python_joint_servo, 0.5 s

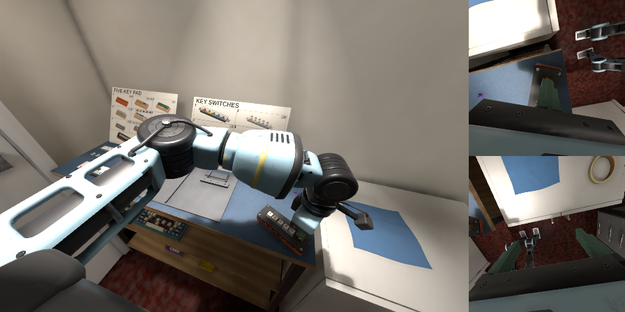R joints -3 114 41 115 -68 89 -141, 415 -378 200, 0 0 -100, 0 -100 0, 110. L joints 121 0 -100 85 96 -81 -34, 454 -78 54, 0 0 -100, -88 47 0, 0. Torso joints 410. Base. Camera 194 28 471, 76 25 -60, 32 -95 0
right.servo_j([-0.060, 1.986, 0.711, 2.009, -1.184, 1.551, -2.463])
right.gripper.move(0.110)
left.servo_j([2.118, -0.002, -1.738, 1.481, 1.680, -1.413, -0.597])
left.gripper.move(0.000)
torso.move(0.410)
base.move(0.000, 0.000, 0.000)

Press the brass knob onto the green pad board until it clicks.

right.servo_j([-0.061, 1.989, 0.712, 2.003, -1.181, 1.552, -2.467])
left.servo_j([2.108, -0.009, -1.769, 1.472, 1.672, -1.380, -0.600])
torso.move(0.409)
